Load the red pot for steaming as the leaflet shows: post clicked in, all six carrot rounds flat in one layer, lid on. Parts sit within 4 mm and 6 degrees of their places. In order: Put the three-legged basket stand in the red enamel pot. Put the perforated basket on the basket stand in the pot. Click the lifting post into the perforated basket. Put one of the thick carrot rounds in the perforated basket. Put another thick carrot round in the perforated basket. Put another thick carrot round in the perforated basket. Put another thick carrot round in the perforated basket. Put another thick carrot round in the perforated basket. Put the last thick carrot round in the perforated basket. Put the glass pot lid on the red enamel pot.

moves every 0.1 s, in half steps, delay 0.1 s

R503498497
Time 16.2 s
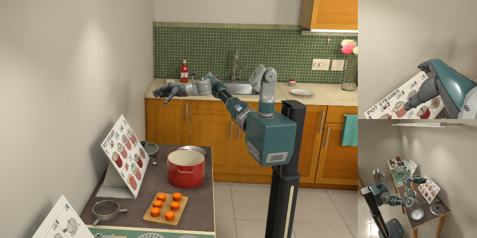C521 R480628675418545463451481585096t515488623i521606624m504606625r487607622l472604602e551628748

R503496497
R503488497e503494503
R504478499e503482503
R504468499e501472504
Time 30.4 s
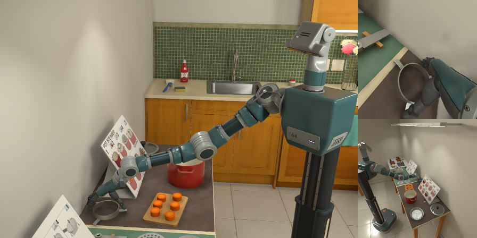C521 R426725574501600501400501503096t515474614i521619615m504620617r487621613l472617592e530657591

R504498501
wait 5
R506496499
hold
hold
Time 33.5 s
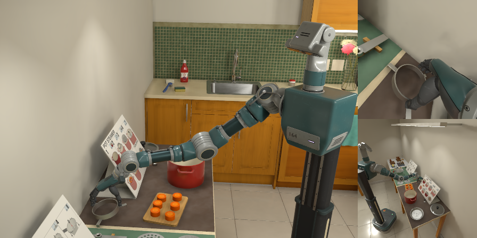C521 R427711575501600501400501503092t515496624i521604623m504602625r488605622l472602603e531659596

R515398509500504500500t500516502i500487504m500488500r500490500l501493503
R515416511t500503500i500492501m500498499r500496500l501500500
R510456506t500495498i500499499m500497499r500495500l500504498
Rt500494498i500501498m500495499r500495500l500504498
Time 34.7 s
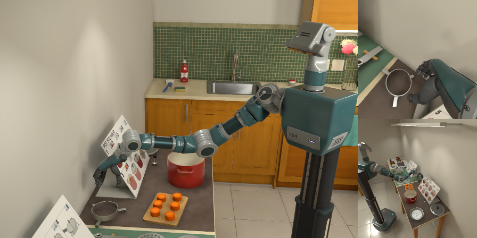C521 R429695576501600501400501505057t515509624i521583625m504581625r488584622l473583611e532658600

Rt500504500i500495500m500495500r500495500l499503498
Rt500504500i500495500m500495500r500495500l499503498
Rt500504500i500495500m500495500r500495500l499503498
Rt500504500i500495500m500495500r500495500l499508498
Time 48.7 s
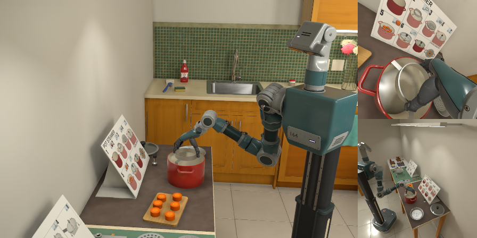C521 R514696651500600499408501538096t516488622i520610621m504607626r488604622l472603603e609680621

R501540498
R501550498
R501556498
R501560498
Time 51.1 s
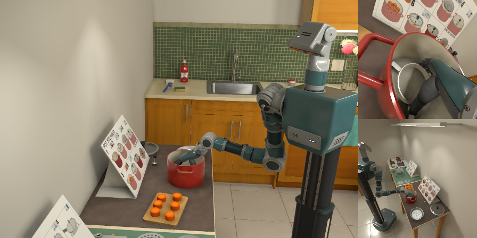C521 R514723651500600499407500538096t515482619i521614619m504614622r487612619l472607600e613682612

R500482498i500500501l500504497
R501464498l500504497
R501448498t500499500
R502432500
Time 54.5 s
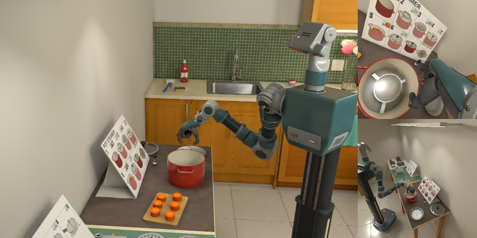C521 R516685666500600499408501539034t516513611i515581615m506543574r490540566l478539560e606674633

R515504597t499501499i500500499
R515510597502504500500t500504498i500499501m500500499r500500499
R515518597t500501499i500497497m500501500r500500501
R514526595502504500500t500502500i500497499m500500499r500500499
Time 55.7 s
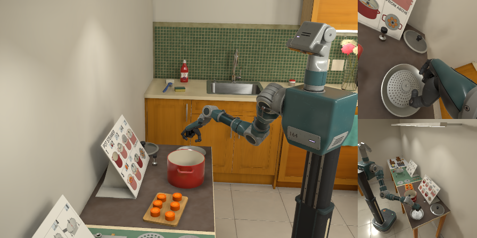C521 R524715719501600499411501545029t516517607i516577607m506544574r490540566l478539560e597665645

R502550500
R501532498
R499516496
hold
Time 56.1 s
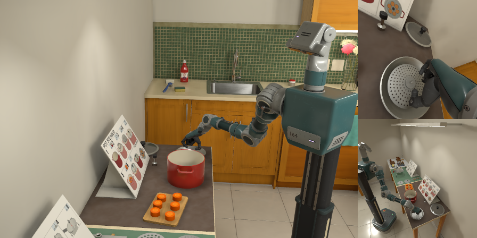C521 R524723719501600499411501546029t516517607i516577607m506544574r490540566l478539560e595666645

hold
hold
hold
R499502496
R499504496
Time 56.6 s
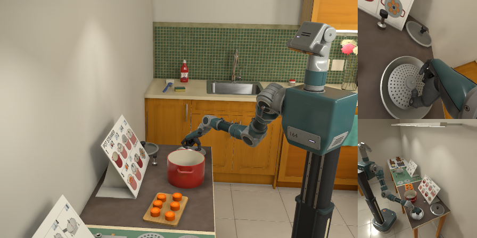C521 R524724719501600500411501546029t516517607i516577607m506544574r490540566l478539560e594666644

R499510496502500501500
R499514496
R501522496
R499524496
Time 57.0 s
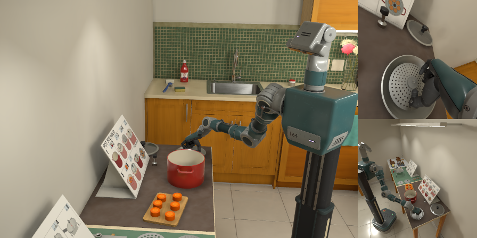C521 R524727719500600500411500546029t516517607i516577607m506544574r490540566l478539560e594667644

R499524496
R499518496
R501512496
R501506498
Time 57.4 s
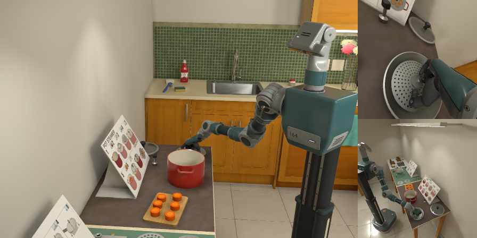C521 R524732719500600500411500546029t516517607i516577607m506544574r490540566l478539560e592667643

hold
hold
Rt500502500i500497500
Rt500505500i500495501
hold
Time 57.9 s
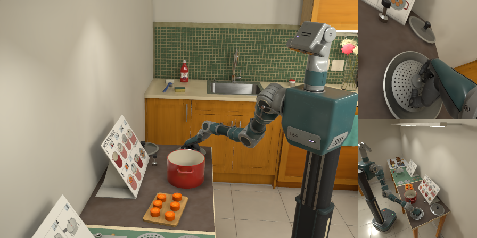C521 R524732719500600500411500546026t516518607i516575607m506544574r490540566l478539560e592667644

Rt501504500i501495501
Ri501495500
Rt501502500i501495500
Ri500501500
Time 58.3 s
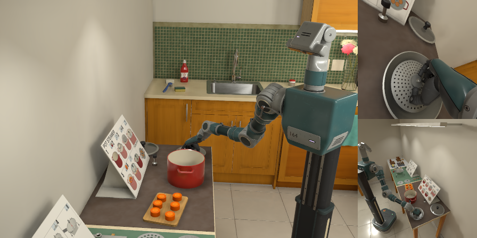C521 R524732719500600500411500546019t517523607i517570608m506544574r490540566l478539560e592667644

Rt499501499i500497499
Rt500507498i501491497m500500497r500501498l501500498
Rt500512496i502485494r500500497
Rt501514496i503485494m500500497l501500497
R499494496t501515495i503484494m500500497r500500497l501500497
R499484496m500500497r500500497
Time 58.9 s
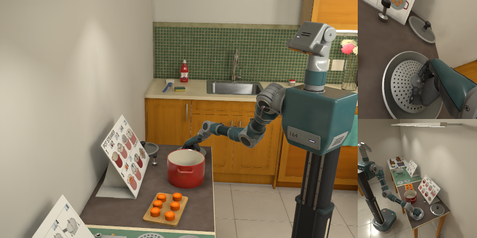C521 R524732719501600500411500546018t517523607i518568608m506544571r490540563l479539557e592667644

R499468496m500500497r500500497l500500498
R499452496500498502500t502516493m500500497r500500497l500500498
R500438492500496500500e508494506
R498424486500494500500i503484492m500500497r500501497l500501498
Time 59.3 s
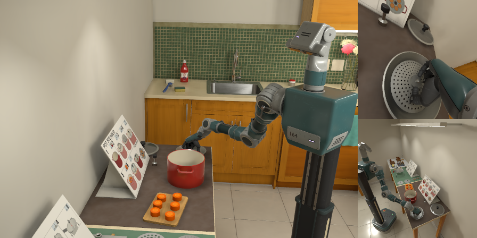C521 R524723719500600500410500544017t517523607i518568609m506544567r490540559l479539554e595667644

R496414476500490500500
R495410466500484500500t501515494m500500497l500501498
R494412452500482500500
R490418438498484500500m500501498r499501499l500501499
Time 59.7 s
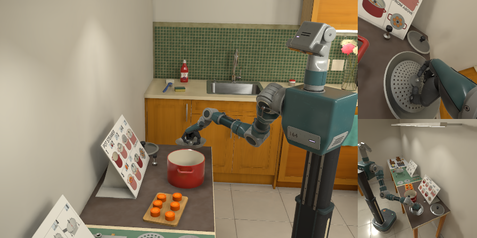C521 R523707714500600501407500537017t517524607i519568609m506544564r490541557l479541552e601665645

R489430426498484500500
R487440417498482500500
R487454408498482499500t502515494r500502499l500501499
R485462403498482499500
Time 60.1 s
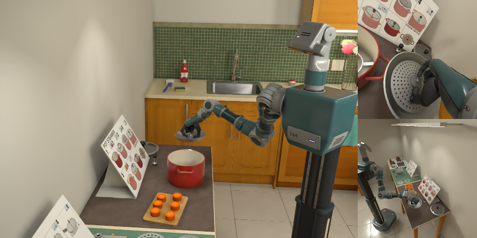C521 R521692696500600501403500524018t517524607i519568609m506545563r490542556l478542551e606667643

R487474400498482500500e505516478
R486480398498482500500
R485488394500482500500
R486494396500484500500
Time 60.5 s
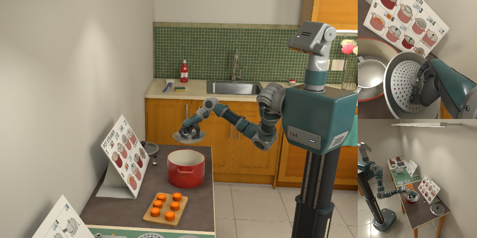C521 R518687677500600501401500512018t517524607i519568609m506545563r490543556l478542551e608670638

R487500402498484500500
R487504410498486500500
R489514426498490499500
R491522442498494499500
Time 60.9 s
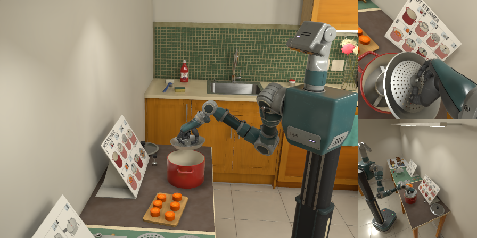C521 R515689656500600500400500501018t517524607i519568609m506545563r490543556l478542551e609673633

R494532462500496500500
R498536478
R502530491
R501518496
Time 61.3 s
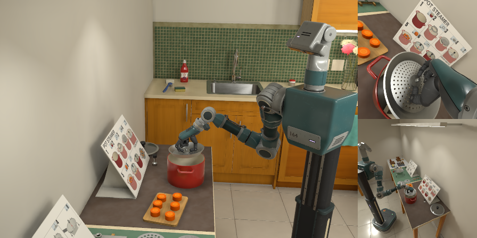C521 R514695651500600500400500499018t517524607i519568609m506545563r490543556l478542551e610676629

R500506498
hold
Rt503515494
R501498498
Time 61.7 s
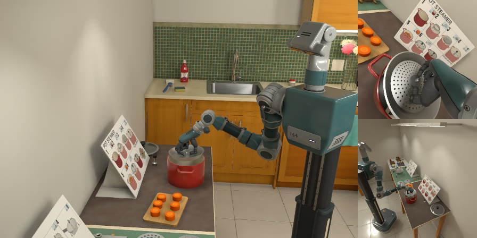C521 R514697651500600500400500499018t517524607i519568609m506545563r490543556l478542551e611676628

hold
hold
R500502500
R500506502500500502500
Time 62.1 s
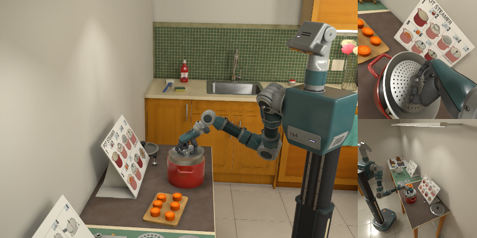C521 R514697651500600500400500499018t518523607i519568609m506545563r490543556l478542551e611676628

R500512502503500505500
R500516500506500507500
R500520498506500509500
R501522498506500509500
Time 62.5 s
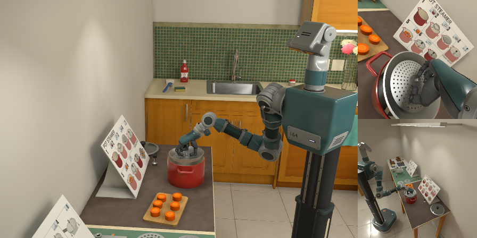C521 R513700652497600503400497499018t518523607i519568609m506545563r490543556l478542551e613677625

R503524497504500507500
R501524498503500503500
R500526498502500501500e498510486
R500530498e496510485
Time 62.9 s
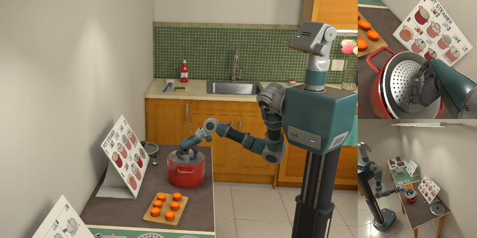C521 R513706652492600506400492499018t518523607i519568609m506545563r490543556l478542551e615679621

R501538498
R501542498
R501540498
R501534498
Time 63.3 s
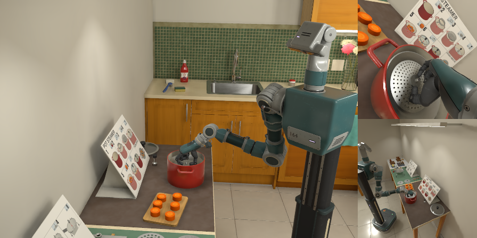C521 R513715652492600506400492499018t518523607i519568609m506545563r490543556l478542551e615680619

R501526498
R500520498
R500514498
R501510498
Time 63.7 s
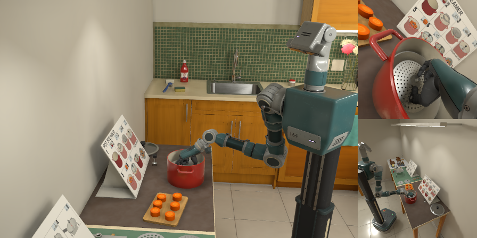C521 R513720652492600506400492499018t518523607i519568609m506545563r490543556l478542551e615680617

hold
hold
hold
R500500498t502512496i501487494
Rt501504499i500495498
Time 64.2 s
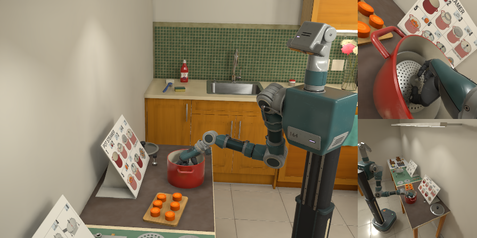C521 R513721652492600506400492499018t518523607i518568609m506545563r490543556l478542551e615680617

Rt500499500i500501500
Rt500498500
Rt499497500i500503500
Rt499497500i500503500
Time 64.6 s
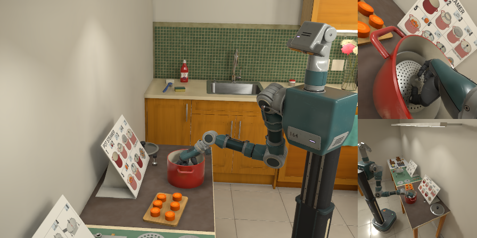C521 R513721652492600506400492499021t518521607i518570609m506545563r490543556l478542551e615680617

Rt499495500i499507500m500500502r500499501l500499501
Rt499495500i499507499m500499506r500500503l501497503
Rt498496500i498505499m500498507r500499505l501497504
Ri499501499m500499507r500497505l501499505
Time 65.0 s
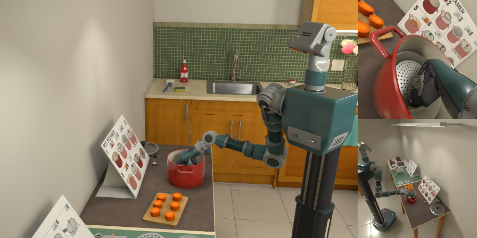C521 R513721652492600506400492499029t516516607i517577608m506544568r490543559l478540553e615680617

R501498498m500500506r500498505l500500504
R501490498r500500503l500500502
R501478498t500501500r500501503l500500502
R500456498t501502499m500500501r500500502
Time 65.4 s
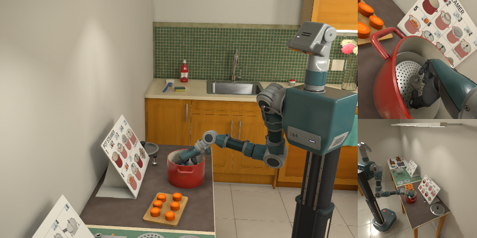C521 R513718652492600506400492499029t515516607i517576608m506543574r490541564l478539558e615680618

R500438498l500500502
R500422498r500499501
R502414500l501500501e488490526
R501420498r500500501
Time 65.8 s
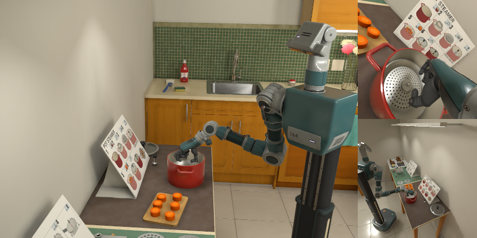C521 R514701652492599506400492499027t516518606i517576608m506543574r490540566l479539559e615678622

R500432498
R500450498
R500468498
hold
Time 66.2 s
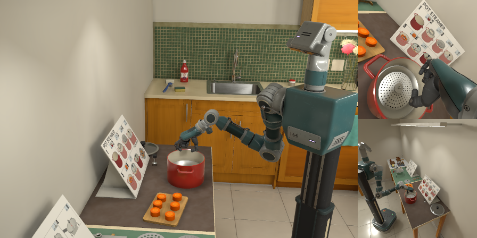C521 R513692652492599506400492499027t516518606i517576608m506543574r490540566l479539559e613676627

R501496498
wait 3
Rt501498504i499503505
Rt503491513i498512514
Rt500481517i498522516
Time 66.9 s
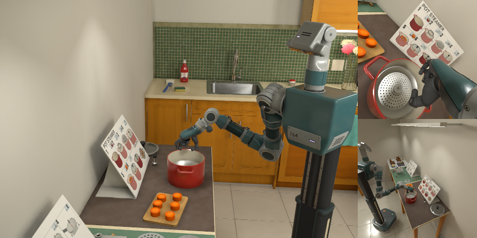C521 R513692652492600506400492499037t518512615i515585619m506543574r490540566l479539559e613676627

Rt497476512i500524509
Rt498481504
Rt499489500
Rt499495499
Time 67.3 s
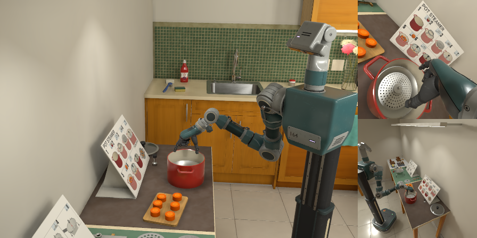C521 R513692652492600506400492499070t516489623i515605624m506543574r490540566l479539559e613676627

hold
hold
R500498498t500503501i500498501
R498492500t500509502i500488502
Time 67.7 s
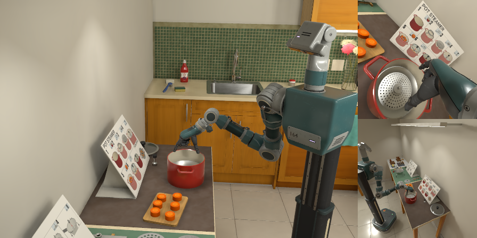C521 R513692652492600506400492499070t515489623i515604624m506543574r490540566l479539559e613676627

R493486504t500514502i500482502
R479480516t500513501
R464480530498502499500i500490500
R447486544497504497500i500490500
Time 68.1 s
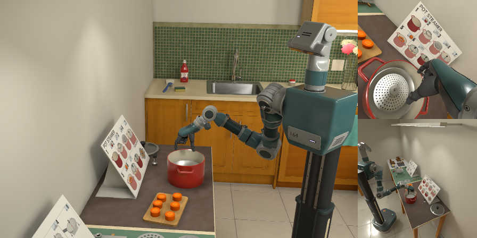C521 R508688657493600505400493500045t515505626i515585626m506543574r490540566l479539559e607675631

R435492554497504497500t500502498i500490500
R427496560499506496500t500507499i500490500
R425500563499506496500t500509500i500495500
R426506565498506499500t500511500i500496500
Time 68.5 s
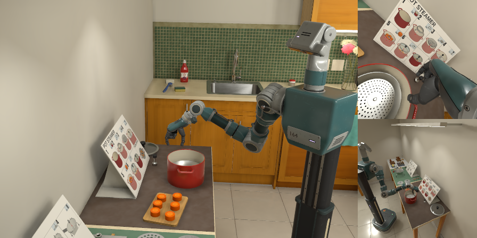C521 R494688669496600503400496504034t515510624i515575626m506543574r490540566l479539559e591669641

R428514564498506499500t500506500
R429522562500506498500t501505499i501491498m500500499r500500499
R432532559499506496500t501500500i499499500m500500501r500499500
R444542547t500501500i499500500
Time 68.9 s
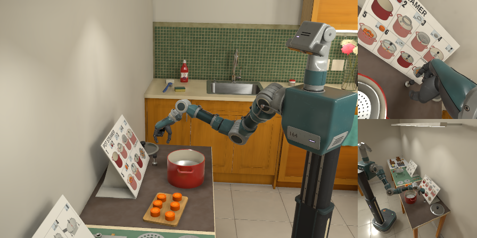C521 R479693683499600500400499508024t515517624i516569625m506543574r490540566l479539559e575661646

R459550535500504498500t500510499i500493499m500500499r500500499l500500499
R476554521500504500500t500504500i500501500m500501500r500501500l500499500
R488552511i500503500
R499540502m500500501r500500501l500500501
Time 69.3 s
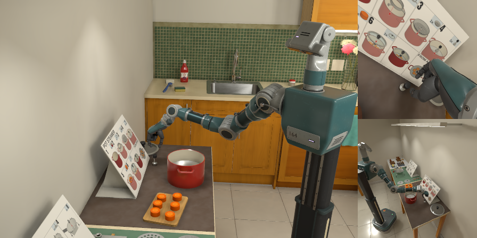C521 R472705689500600499400500510022t515521624i515572625m506544574r490541566l479539559e566658645

R501524498
R503512497
hold
hold
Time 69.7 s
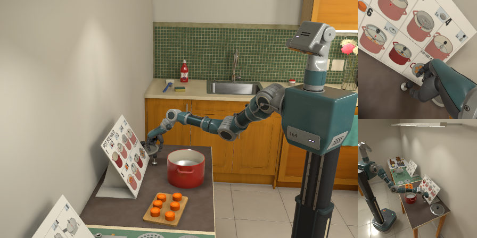C521 R472708689500600500400500510023t515521624i515573625m506543574r490540566l479539560e566658644

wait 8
R504500499
R504504499
R503510497
R503514497500502500500
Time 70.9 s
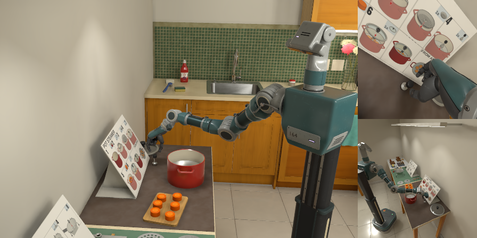C521 R472709689500600500400500510023t515521624i515573625m506543574r490540566l479539560e566659644

R503520497
R503524497
R501522498
R501518498
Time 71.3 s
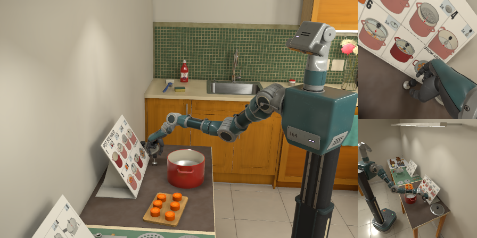C521 R472714689500600500401500511023t515521624i515573625m506543574r490540566l479539560e565659643

R501510498
R503506497
hold
hold
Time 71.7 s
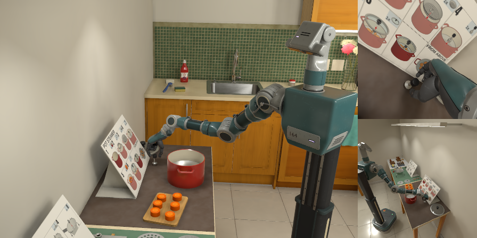C521 R472716689500600500401500511023t515521624i515573625m506543574r490540566l479539560e565660643

hold
Rt500506500i500495500
hold
Ri500495500
Rt500504500i500495500
Rt500504500i500495500
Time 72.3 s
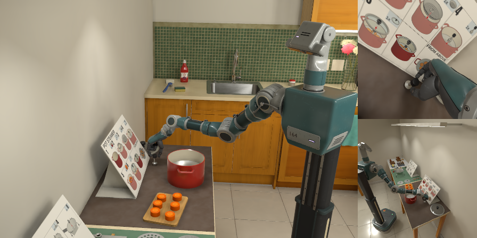C521 R472716689500600500401500511015t515526624i515569625m506543574r490540566l479539560e565660643

Rt500504500i500495500
Rt499504500i500495500
Rt500506498i501493498
Rt502522492i504478491m500500497r500500497l500500498
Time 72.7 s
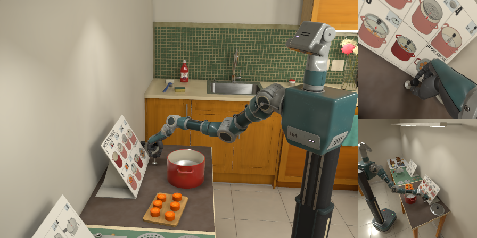C521 R472716689500600500401500511010t515529625i515565626m506543574r490540566l479539560e565660643

Rt505536483i507465482l501500497
R501494498t505540479i507462479m500500497r500500497
R501486498m500500497r500500497l501501497
R503470497t505539480m500500497r500500497
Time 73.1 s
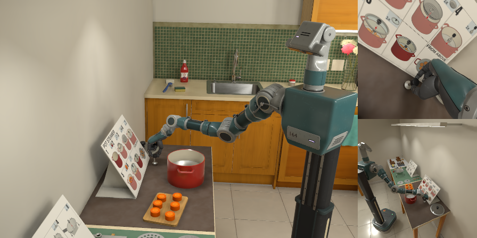C521 R472715689500600500401500511006t515532624i516563625m506543571r490540563l479539557e565659643

R505454497500498500500m500500497r500500497l500500498
R509436494500494498500m500500497r500500497l500500498
R513418486500488500500
R523410478500484500500t506538480m500500497r500501497l500501498
